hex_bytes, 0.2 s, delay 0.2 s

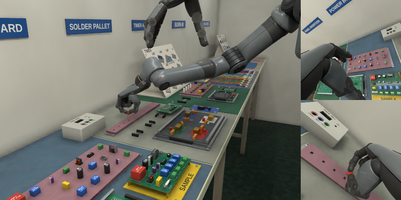R -95 357 970, -1 100 2, -92 -2 40, 0, tips 17 33 107, 25 54 109, 6 44 70, -13 41 62. L 59 38 566, 0 100 0, 100 0 -2, 96, tips 17 13 122, 29 -106 123, 6 -107 125, -18 -107 121. Base. Camera 401, 0 30 96, 100 1 0

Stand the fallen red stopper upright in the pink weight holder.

85481B7F269C64A66CFE6800800800800800800800800800800800800800800800800800800000800800800800800800800800800800800800800800800
